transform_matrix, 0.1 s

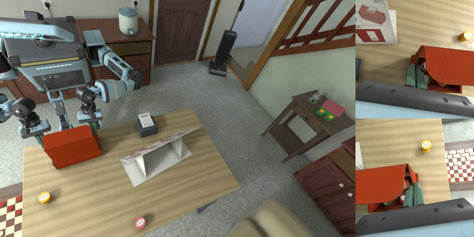R 557 -131 193, 42 3 -91, 9 -100 0, 2. L 562 100 193, 42 -6 -91, -14 -99 0, 2. Base. Camera 1194 123 1075, -49 40 -78, 45 88 17
right matrix: 0.902 0.085 0.424 0.557 0.079 -0.996 0.032 -0.131 0.425 0.005 -0.905 0.193; gripper: 0.002
left matrix: 0.896 -0.139 0.421 0.562 -0.127 -0.990 -0.057 0.100 0.425 -0.003 -0.905 0.193; gripper: 0.002
base: 0.000 0.000 0.000

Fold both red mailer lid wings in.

right matrix: 0.856 -0.115 0.503 0.548 -0.098 -0.993 -0.062 -0.121 0.507 0.004 -0.862 0.188; gripper: 0.000
left matrix: 0.860 0.061 0.507 0.551 0.056 -0.998 0.026 0.090 0.507 0.006 -0.862 0.187; gripper: 0.000
